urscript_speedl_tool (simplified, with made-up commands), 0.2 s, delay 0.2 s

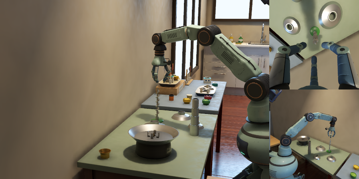R 152 379 2037, 0 100 -1, -99 0 -12, 49, tips 0 -33 147, 28 16 147, -28 16 147. Base. Camera 650, 0 21 98, 100 0 0

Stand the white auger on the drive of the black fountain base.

speedl(in_tool([0.003, 0.011, 0.096, 0.00, 0.00, 0.00]), a=5)
rq_move(212)
set_thumb([0.000, 0.000, -0.004])
set_index([-0.002, 0.001, -0.003])
set_middle([0.002, 0.001, -0.003])
set_base([0.000, 0.000, 0.00])
